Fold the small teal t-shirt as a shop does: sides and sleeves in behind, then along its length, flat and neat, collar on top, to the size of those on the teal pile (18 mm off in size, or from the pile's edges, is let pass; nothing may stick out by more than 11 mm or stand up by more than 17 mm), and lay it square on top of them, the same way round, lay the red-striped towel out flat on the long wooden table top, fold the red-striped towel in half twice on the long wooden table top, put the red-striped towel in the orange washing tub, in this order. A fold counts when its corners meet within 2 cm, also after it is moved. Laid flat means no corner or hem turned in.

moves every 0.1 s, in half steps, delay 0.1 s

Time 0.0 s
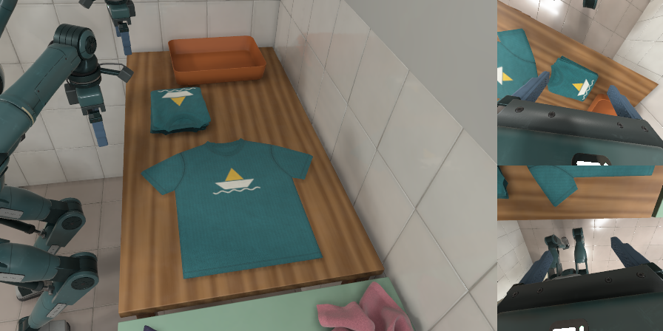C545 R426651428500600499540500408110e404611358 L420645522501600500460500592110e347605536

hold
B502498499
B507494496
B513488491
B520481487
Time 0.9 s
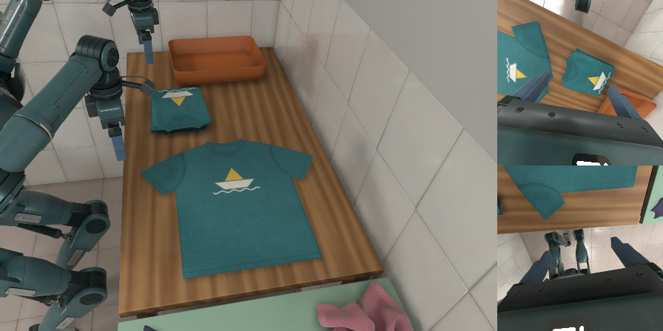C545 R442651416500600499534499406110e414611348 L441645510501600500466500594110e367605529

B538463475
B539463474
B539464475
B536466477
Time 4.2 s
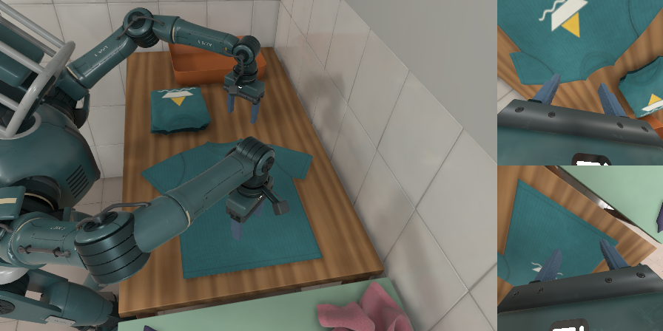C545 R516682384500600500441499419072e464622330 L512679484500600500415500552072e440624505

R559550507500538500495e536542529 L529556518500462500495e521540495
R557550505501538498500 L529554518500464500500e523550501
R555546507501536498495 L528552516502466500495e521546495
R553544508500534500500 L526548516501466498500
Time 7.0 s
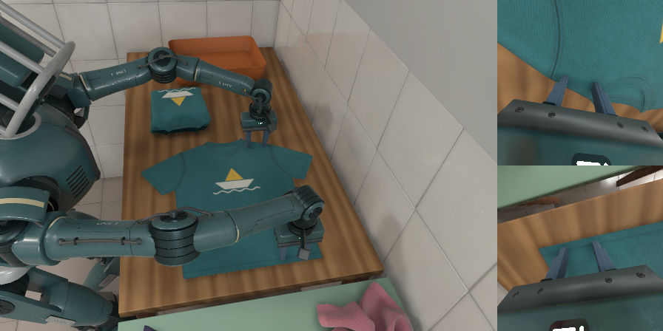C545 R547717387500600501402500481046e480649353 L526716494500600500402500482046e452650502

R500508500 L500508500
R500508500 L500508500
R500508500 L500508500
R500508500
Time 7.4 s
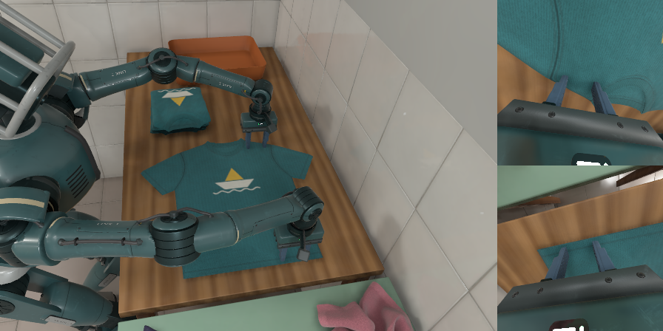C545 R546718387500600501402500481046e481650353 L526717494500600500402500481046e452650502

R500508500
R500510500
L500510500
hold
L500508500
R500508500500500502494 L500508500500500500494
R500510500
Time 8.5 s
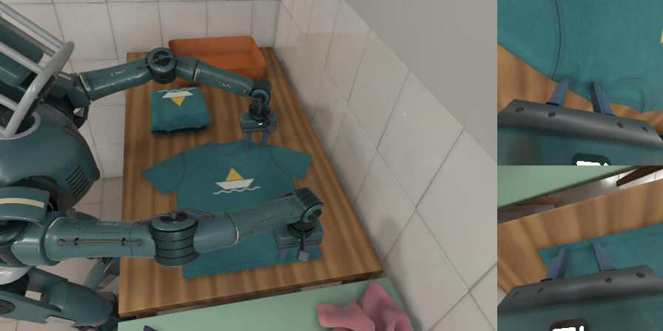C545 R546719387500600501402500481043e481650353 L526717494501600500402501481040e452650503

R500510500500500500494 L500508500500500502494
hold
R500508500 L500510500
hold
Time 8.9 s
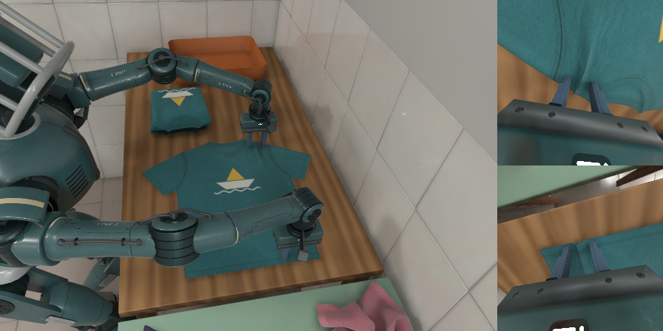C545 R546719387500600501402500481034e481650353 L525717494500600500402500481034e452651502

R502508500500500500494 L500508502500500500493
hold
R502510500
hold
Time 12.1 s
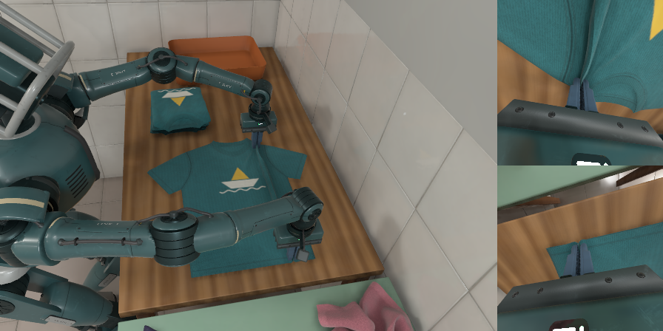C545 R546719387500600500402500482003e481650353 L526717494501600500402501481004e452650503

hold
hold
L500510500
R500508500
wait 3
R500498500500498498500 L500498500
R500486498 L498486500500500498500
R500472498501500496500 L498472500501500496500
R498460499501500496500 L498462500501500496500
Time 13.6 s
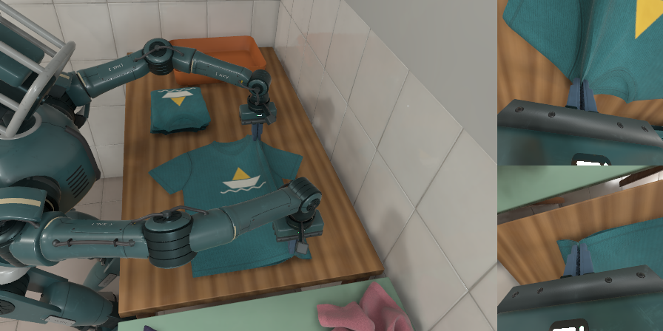C545 R546709386505600501402505481003e479644348 L525707494505600501402505481004e449644506

R500450498501500494500 L498452500501500494500
R498452499501500496500 L498452500501500494500
R498456499501500496500 L498456500501500496500
R498462499501500494500 L498460500501500496500
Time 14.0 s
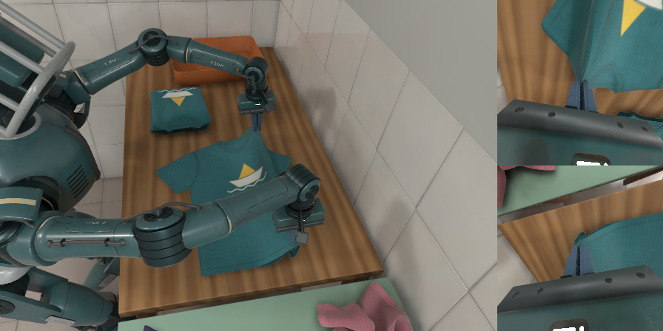C545 R546698387510600502402510481003e477638346 L525697494510599502402510481004e446638508

R500468498 L500466500501500496500
R500472500501500496500 L500474500501500496500
R500484500 L500486500
hold
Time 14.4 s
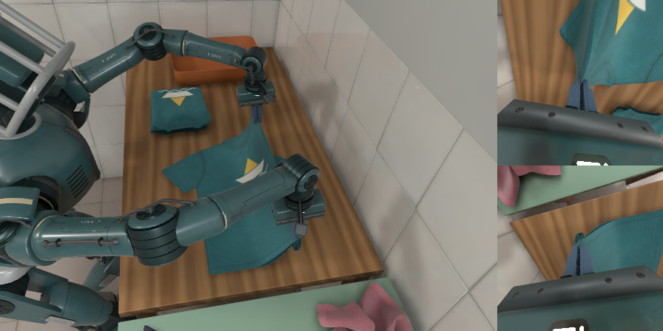C545 R546691386513599503403513481003e475634344 L524689494513599502403513481004e444634508

hold
hold
L500500500
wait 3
R500488500500500498500 L500488500501500498500
R500476500501500496500 L500476500501500496500
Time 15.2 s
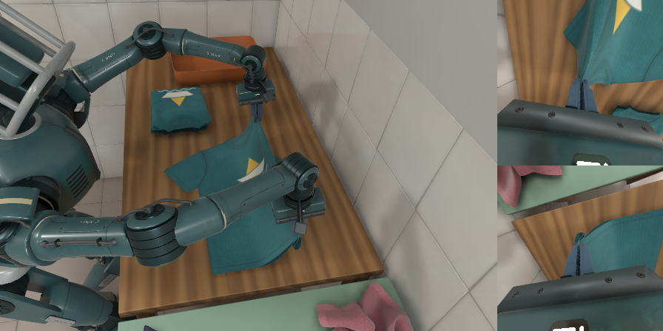C545 R545690386514599503403514481003e475634344 L524689494513599503403513481004e444634509

R500466500501500494500 L500466502501500494500
R500466500501500494500 L500464502501500494500
R500462500501500494500 L502462500503500493500
R500458500501500494500e487476497 L502458500503500493500e489476496
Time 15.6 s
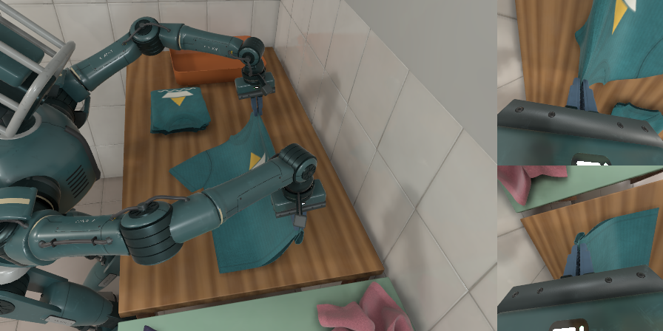C545 R546683386518598503403518481003e474631343 L524682494517598503403518481004e442631509

R500452498502500491500e487474497 L500454500502500491500e487472499
R500450500502500491500e486476495 L500450502502500491500
R500448500502500491500 L500448500502500491500
R502446500502500491500 L502444500502500491500
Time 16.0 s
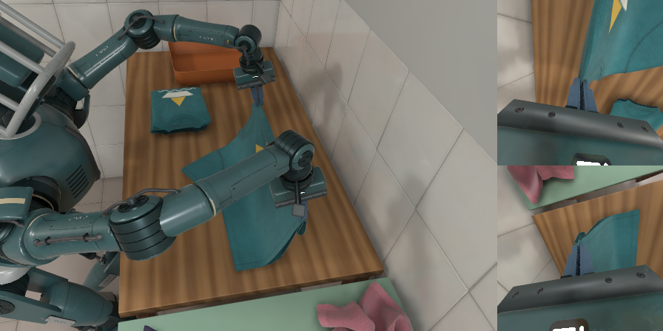C545 R546673386523597504405524482003e471626342 L524672494523597505405523482004e439626509

R500444498502500489500 L502444501502500489500
R500440500502500489500 L502440501502500489500
R500440500502500489500 L500440502502500489500
R502440500502500489500 L500440500502500489500
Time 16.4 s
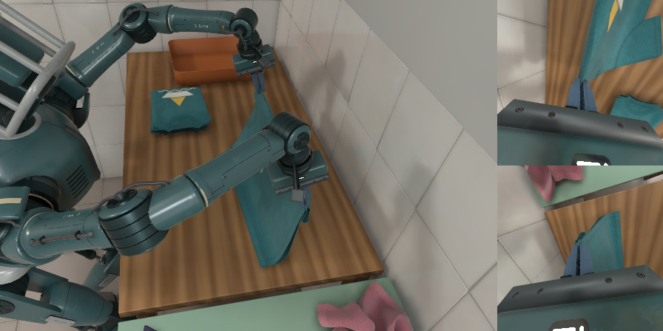C545 R546661386530595506407531482003e468622341 L525659494530595506406530482004e437622508

R500438500502500489500 L502438500502500489500
R500438500502500489500 L502440500504500489500
R500440500502500489500 L502440500504500489500
R500442500502500489500 L500440500502500489500
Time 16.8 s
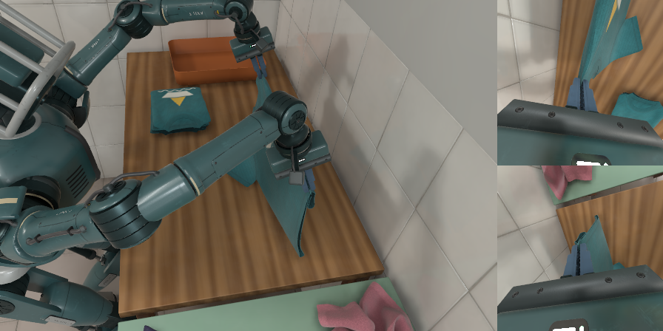C545 R546648386537593507409538482003e466618342 L525647494537593507409538483004e435618507

R500444502502500489500 L500442502502500489500
R500442500502500489500 L502444501502500491500
R500446500502500491500 L502446501502500491500
R502450500502500491500e487482515 L502450500502500491500
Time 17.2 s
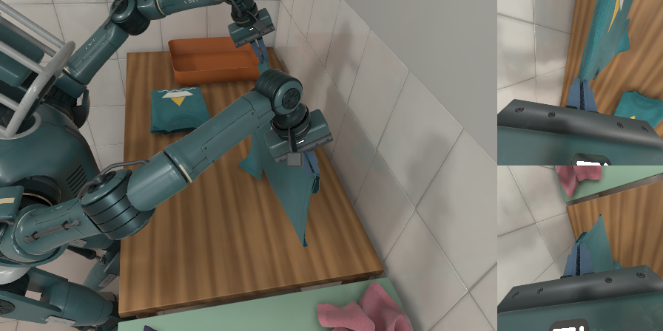C545 R546636386544590508412544483003e463614343 L525634494543590508412544483004e433614504

R502452500502500491500e487482515 L500452500502500491500
R500454500502500491500 L500456500502500491500
R500460500501500494500 L502458500502500491500
R500464500501500494500 L502464500503500493500
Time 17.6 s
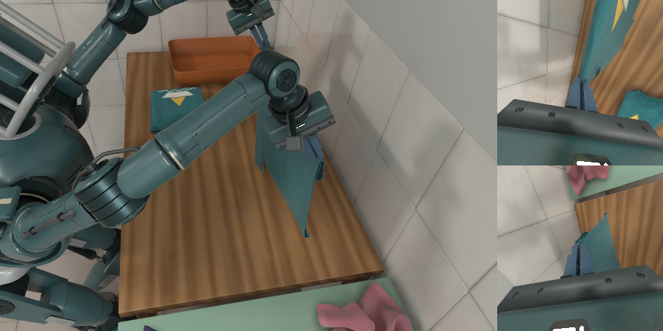C545 R546626386549587509415550483003e461611346 L525625494549587509415549484004e433612501

R500468500501500494500 L500468502501500494500
R500472500501500494500 L500472500501500494500
R500482500 L500482500
hold
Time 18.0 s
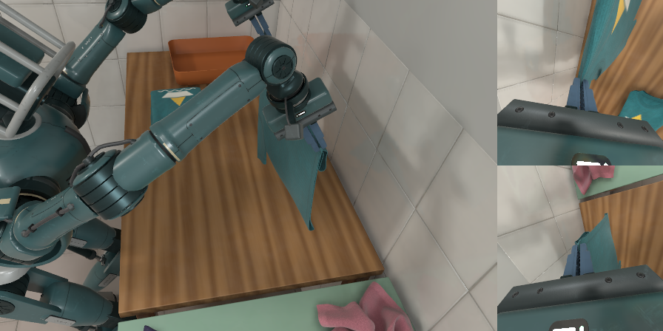C545 R546620387552585510417553483003e460609348 L525618494552585510417553484004e432610498

hold
hold
hold
hold
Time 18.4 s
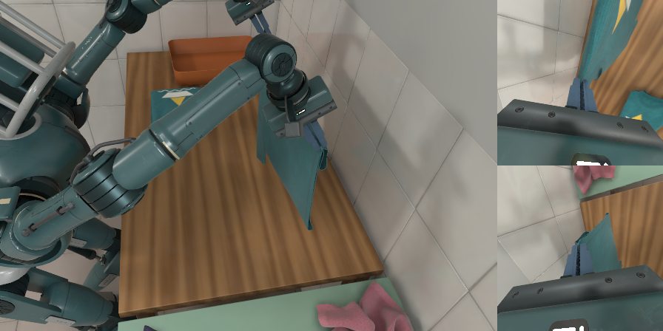C545 R546619386552585510417553484003e460609349 L525618494552585510417553484004e432610498

hold
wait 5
R500510500 L500510500e493496506
R500522500 L498522500e488496517
R498528499 L496528501e486500526
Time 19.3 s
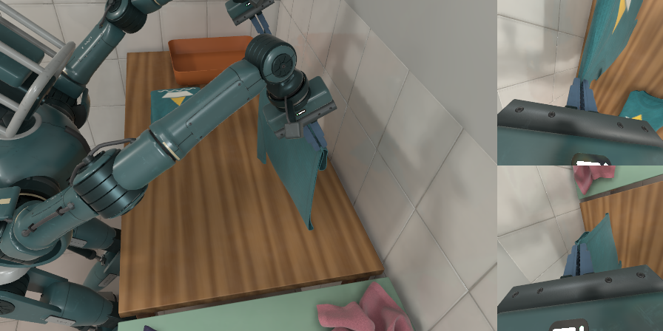C545 R546620387552585510417553484003e460609348 L525619494552585510417553484004e432610498

R496530499 L492530500e485500530
R489528496 L487528499
R481530496 L481528496
R472530494 L472528494
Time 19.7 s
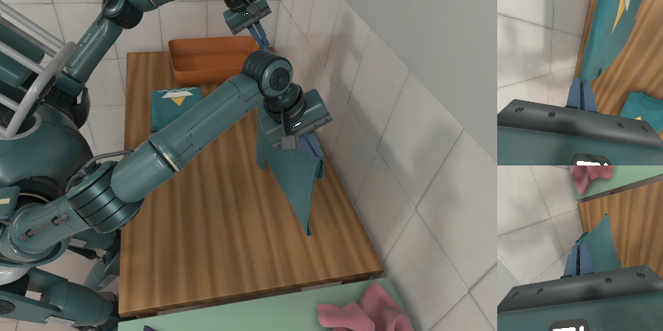C545 R545627386552585509417553484003e459610342 L524625494552585510417553484004e428610504

R465530492 L466530494
R461530493 L461532493
R461532493 L461534493
R463536492 L463536492
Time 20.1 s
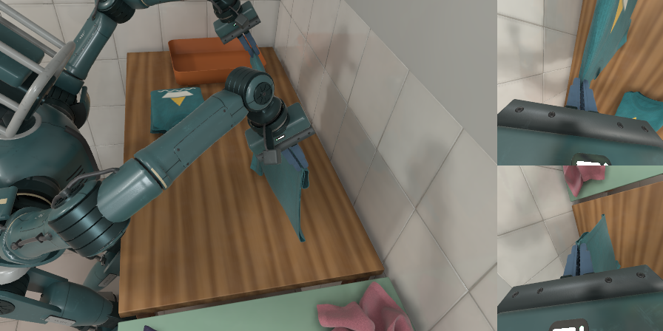C545 R538633385552585510417553484003e456611332 L517631493553584510417554484004e422610512

R465538492 L463536492
R463536492 L461536493
R461536493 L459536493
R461538493e480504468 L461538493
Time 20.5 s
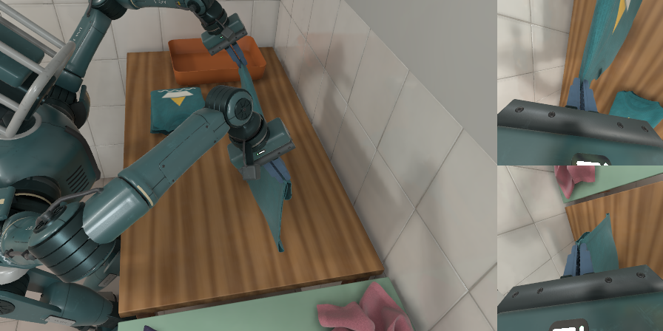C545 R530641383552585510417553484003e452612324 L509639491553584510417554484004e415611519

R461538493 L461538493
R461538493 L461536493
R463536492 L461536493e475504516
R463536492e491522469 L463536492
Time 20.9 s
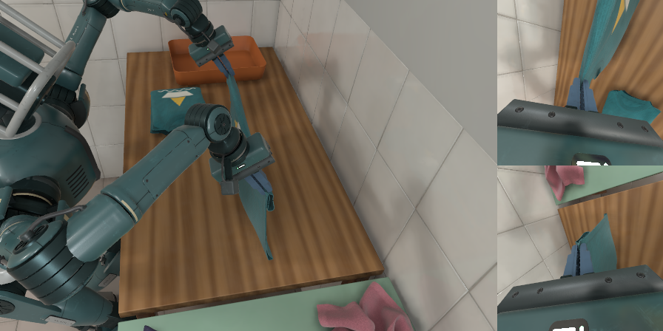C545 R522649382552585510417553483003e448614317 L501647490553584510417554484004e410612524

R465534492502502500500e497528470 L464534494
R467532491e495524472 L466532494500500502500e487516522
R468532493 L468530493e491524525
R470528495 L470528495
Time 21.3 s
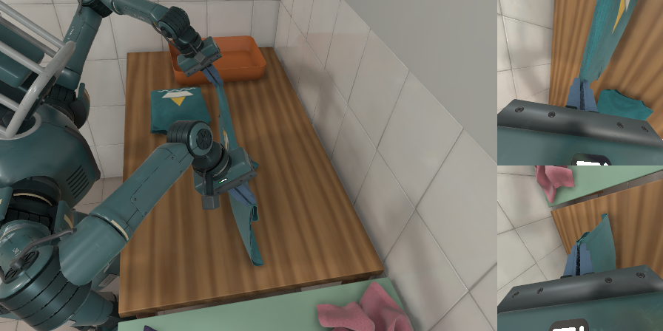C545 R514656380553584510417554485003e447619311 L493655488552585510417553484004e405614528

R472528494 L470528495
R474524494 L472524494
R474522496 L476522495
R479520497 L479520497
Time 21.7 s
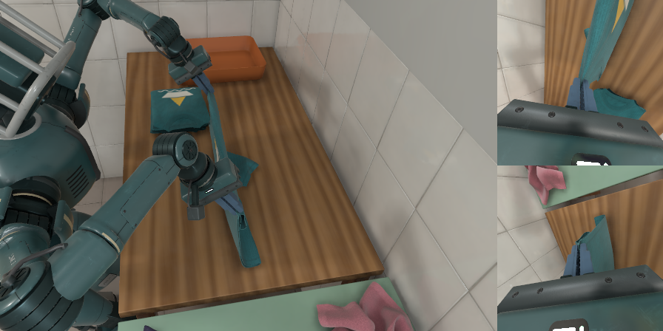C545 R508662379553584510417554485003e445621307 L487660487552585510417553484004e403618532

R483518496 L481516496
R489510496 L489510498
hold
hold
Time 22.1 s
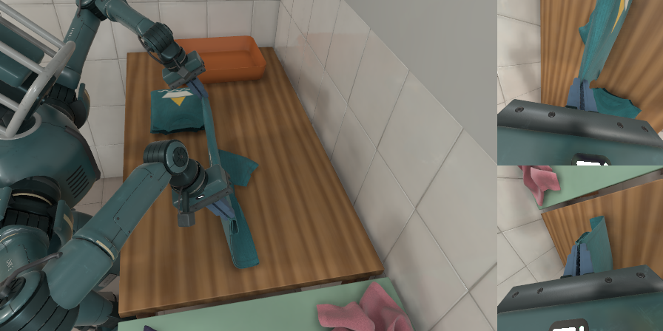C545 R504665378553584510417554485003e444623305 L483664486552585510417553484004e401619533

hold
hold
hold
hold
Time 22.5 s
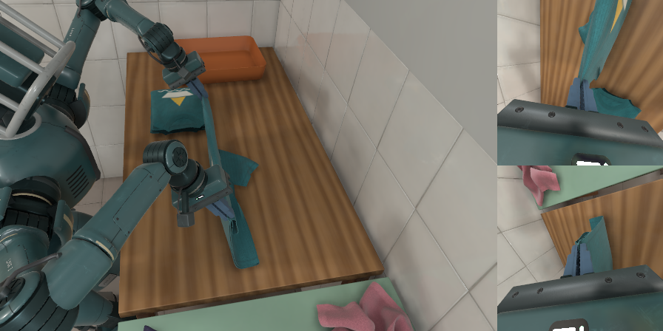C545 R504665378552585510417553485003e444623305 L483664486552585510417553484004e401619533

hold
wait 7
R502500500
R504500501 L502500501 B498500500
R506500501 L506500501 B497500500
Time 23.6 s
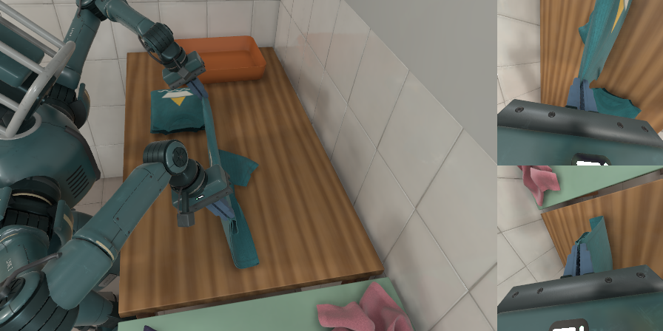C545 R505665378552585510417553485003e444623305 L483664486552585510416553484004e401619533

R506500501500500500500 L506500501 B496500500
R509500502 L509498502 B495500500
R513500503 L513500503 B494500500
R515498503 L515500503 B493500500
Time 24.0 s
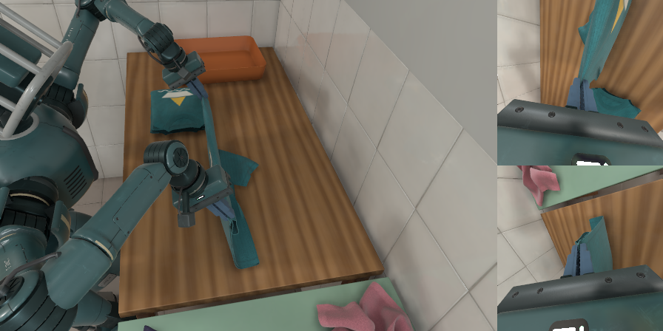C545 R505666378552585510417553485003e443623305 L483664486552585510416553484004e400619532

R517500502 L517500504 B492500500
R517500504 L520498506 B490500500
R520498506 L520500506 B489500500
R524498505 L522500505 B488500500
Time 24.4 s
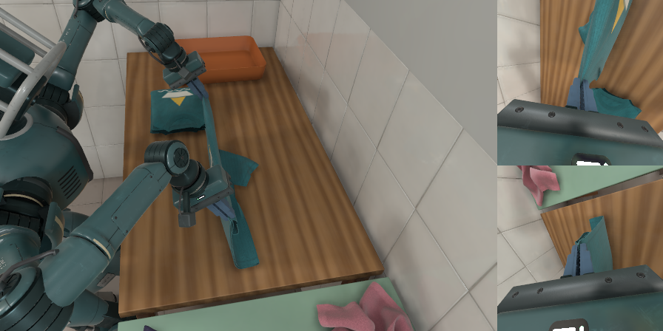C545 R505666378552585510417553485003e441623306 L483664486552585510416553484004e399619531

R526500504 L526500504 B488500500
R528500506 L528498506 B487500500
R528500506e510492516 L528500506 B486500500
R530500505 L528500506 B485500500
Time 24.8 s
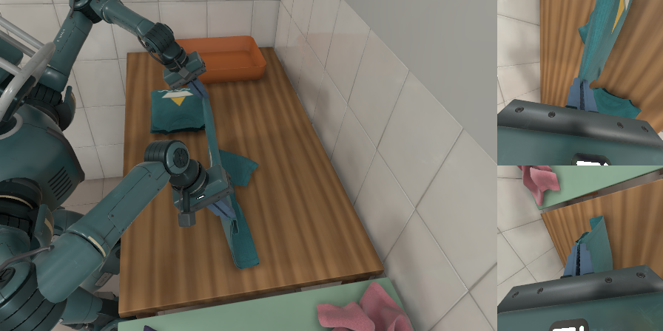C545 R505665379552585510417553485003e439622308 L484664486551585510416552484004e398619529

R530498505 L530498507e516494488 B485500500
R532498507 L532498507 B484500499
R532500507 L532500507 B483500499
R532500507 L532500507 B483500500
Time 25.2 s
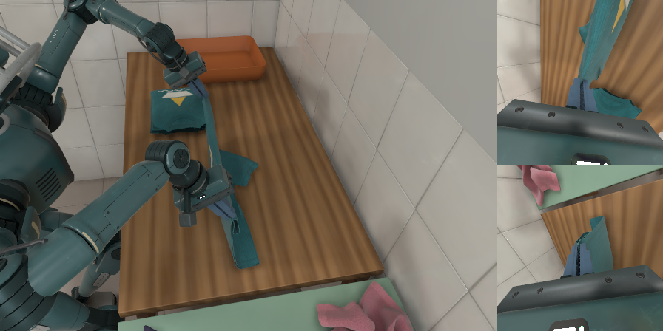C545 R505665378552585510417553485003e435621310 L484664486552585510416553484004e395619525

R532498507 L532500507 B483500500
R534500506 L535500508 B483500500
R534500506 L535500508 B482500500
R534500506 L534500506 B482500500
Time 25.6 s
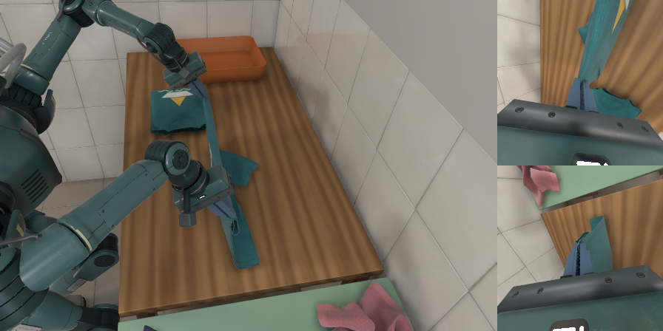C545 R505665378552585510416553485003e432621312 L484664486551585510416552484004e393619521

R535498508 L534502506 B483500500
R535498508 L535500508 B483500500
R534498506 L535498508 B483500500
R532500507e513498522 L532498507 B483500500
